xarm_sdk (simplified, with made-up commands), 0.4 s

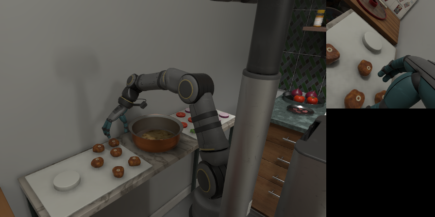R 514 30 121, -1 -4 -100, 25 97 -5, 61, tips 13 3 105, 18 76 105, 4 76 105. Base. Camera -183 494 586, 63 -67 -40, -72 -70 2
arm.set_servo_cartesian([514.1, 30.2, 121.2, -177.4, -0.1, 165.6])
arm.set_gripper_position(640)
arm.move_thumb(13.1, 2.7, 104.6)
arm.move_index(18.0, 76.1, 105.1)
arm.move_middle(3.7, 75.8, 105.2)
base.move(0.0, 0.0, 0.0)

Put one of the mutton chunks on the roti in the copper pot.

arm.set_servo_cartesian([516.6, 116.6, 112.5, -180.3, -0.2, 164.7])
arm.set_gripper_position(642)
arm.move_thumb(13.2, 2.7, 104.6)
arm.move_index(17.9, 75.6, 105.1)
arm.move_middle(3.8, 75.3, 105.2)
base.move(0.1, 0.1, 0.0)
